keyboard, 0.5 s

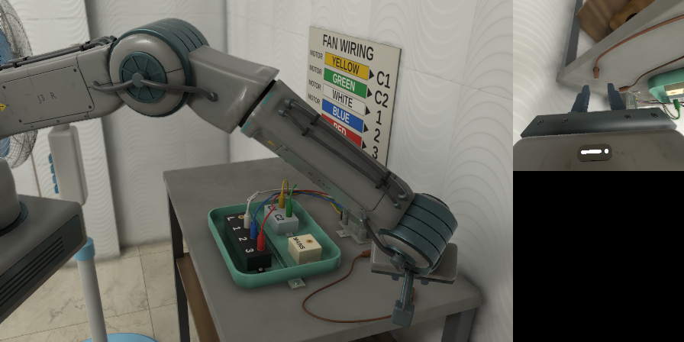R 246 442 597, 26 74 62, -94 6 33, 33. Base. Camera 491, 0 40 92, 100 0 0

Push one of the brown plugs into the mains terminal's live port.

> d1 f13 s1 i3 e3 j2
